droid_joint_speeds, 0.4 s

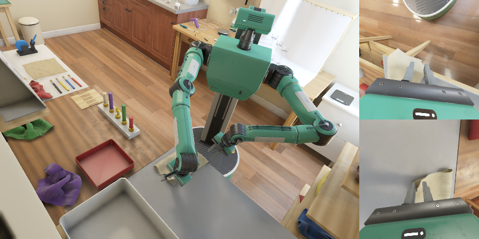R joints 89 -4 -120 27 -70 91 -125, 764 -99 838, -18 -23 -96, -41 -87 28, 19. L joints 86 33 -100 107 92 -60 -131, 524 34 841, -5 -36 -93, 37 86 -35, 27. Torso joints 579. Base. Camera 1326 8 1727, -72 -17 -67, -35 93 14

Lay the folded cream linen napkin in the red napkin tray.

[0.21, 0.41, 0.17, 0.73, 0.06, -0.38, 0.25, 0.83, 0.05, 0.14, -0.08, 0.28, -0.46, 0.21, 0.91, 0.71, -0.006, 0.000, 0.000, 0.000]
